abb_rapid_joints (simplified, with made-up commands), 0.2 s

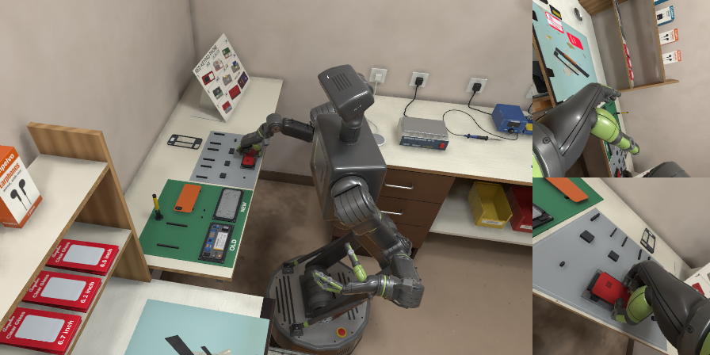R joints -26 31 27 137 29 -81 20, 312 -381 16, 1 0 -100, 97 -26 1, 13, tips 17 26 106, 17 67 107, 7 43 74, -10 40 66, -21 39 60. L joints -37 -8 97 135 136 -88 57, 117 348 266, 57 -77 28, -81 -49 32, 96, tips 15 12 123, 21 -106 124, 4 -106 125, -13 -107 122, -28 -104 102. Torso joints 415. Base. Camera 372 949 1193, -8 -71 -70, -100 8 2
T_ROB_R: MoveAbsJ [-25.9,31.1,26.7,137.2,29.4,-81.1,20.2], v10, fine, tool0;
T_ROB_R: g_MoveTo 13.5;
T_ROB_R: Set_thumb [16.6,26.5,105.5];
T_ROB_R: Set_index [17.4,66.7,106.8];
T_ROB_R: Set_middle [6.5,43.2,73.9];
T_ROB_R: Set_ring [-9.6,40.3,65.8];
T_ROB_R: Set_little [-21.3,39.1,60.0];
T_ROB_L: MoveAbsJ [-36.7,-7.7,96.9,134.8,136.5,-88.2,57.2], v10, fine, tool0;
T_ROB_L: g_MoveTo 96.0;
T_ROB_L: Set_thumb [15.0,12.0,123.1];
T_ROB_L: Set_index [21.1,-105.7,124.2];
T_ROB_L: Set_middle [4.0,-106.2,125.3];
T_ROB_L: Set_ring [-12.5,-106.9,121.5];
T_ROB_L: Set_little [-28.2,-104.4,102.2];
Set_torso [414.6];
Set_base [0.0,0.0,0.0];

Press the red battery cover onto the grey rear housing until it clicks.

T_ROB_R: MoveAbsJ [-26.0,31.1,26.5,137.3,29.5,-81.7,20.4], v20, fine, tool0;
T_ROB_R: g_MoveTo 29.3;
T_ROB_R: Set_thumb [17.6,16.5,109.5];
T_ROB_R: Set_index [14.5,78.0,111.5];
T_ROB_R: Set_middle [6.5,43.2,73.4];
T_ROB_R: Set_little [-21.1,39.0,60.2];
T_ROB_L: MoveAbsJ [-36.8,-7.7,97.1,134.8,136.7,-88.2,57.3], v10, fine, tool0;
T_ROB_L: Set_thumb [15.0,11.9,123.1];
T_ROB_L: Set_index [21.1,-105.6,124.2];
